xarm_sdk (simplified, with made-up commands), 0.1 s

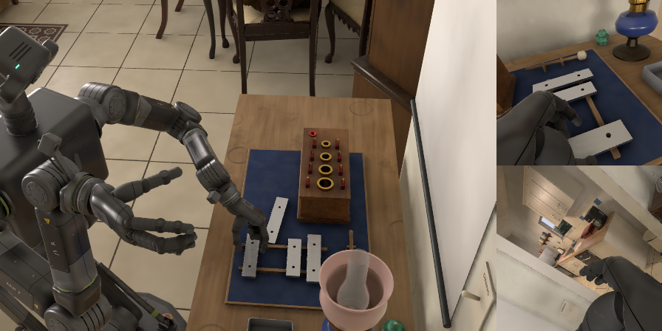R 542 -138 629, 74 67 2, 67 -74 -8, 96, tips 15 -12 123, 21 106 124, 4 106 125, -13 107 122, -28 104 102. L 440 221 53, 18 -43 -89, -92 -39 0, 29, tips 15 -16 124, 15 -77 125, 6 -43 74, -10 -40 66, -21 -39 60. Base. Camera 932 -575 1233, -38 62 -68, 87 48 -5
right.set_servo_cartesian([542.4, -138.3, 629.2, -78.3, -85.6, -59.8])
right.set_gripper_position(850)
right.move_thumb(14.9, -12.0, 123.1)
right.move_index(21.1, 105.7, 124.2)
right.move_middle(3.9, 106.3, 125.3)
right.move_ring(-12.5, 106.7, 121.6)
right.move_little(-28.2, 104.4, 102.2)
left.set_servo_cartesian([440.3, 220.6, 53.4, -179.8, -27.6, -67.2])
left.set_gripper_position(258)
left.move_thumb(15.2, -16.3, 124.2)
left.move_index(15.3, -77.5, 125.4)
left.move_middle(6.0, -43.4, 74.2)
left.move_ring(-9.9, -40.3, 66.0)
left.move_little(-21.4, -39.0, 59.9)
base.move(0.0, 0.0, 0.0)

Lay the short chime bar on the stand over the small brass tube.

right.set_servo_cartesian([542.3, -138.1, 629.2, -78.9, -85.7, -59.2])
left.set_servo_cartesian([441.3, 219.8, 40.8, -180.0, -28.3, -67.1])
left.set_gripper_position(257)
left.move_thumb(15.1, -16.5, 124.2)
left.move_index(15.2, -77.1, 125.5)
left.move_middle(6.1, -43.7, 73.4)
left.move_ring(-10.0, -40.5, 66.0)
left.move_little(-20.9, -39.0, 59.9)
base.move(-0.1, 0.0, 0.0)
